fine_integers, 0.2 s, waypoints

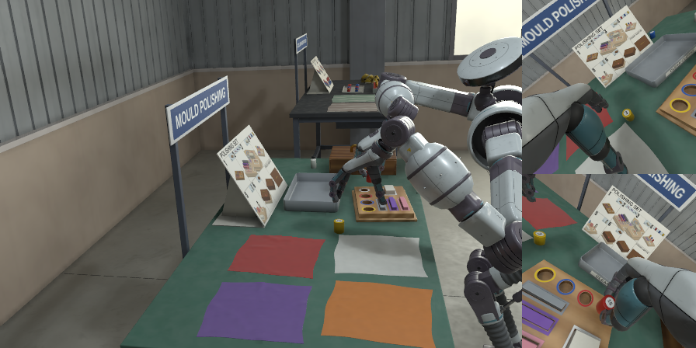R 540 253 112, 0 -1 -100, 95 31 -1, 27, tips 21 32 153, 30 81 155, 6 77 154. L 490 610 146, 0 0 -100, -100 0 0, 119, tips 21 14 152, 30 -130 154, 6 -130 154. Base. Camera 111 2077 733, 41 -85 -31, -91 -42 -6
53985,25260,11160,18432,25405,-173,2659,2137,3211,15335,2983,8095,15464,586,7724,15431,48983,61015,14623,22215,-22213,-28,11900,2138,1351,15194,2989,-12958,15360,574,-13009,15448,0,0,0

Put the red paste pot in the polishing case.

54603,28601,10507,18414,25409,-41,1210,2236,4293,15128,2942,7291,15292,604,7541,15341,49007,61016,14626,22214,-22214,-1,11900,2138,1350,15194,2989,-12958,15360,574,-13009,15448,9,1,-1
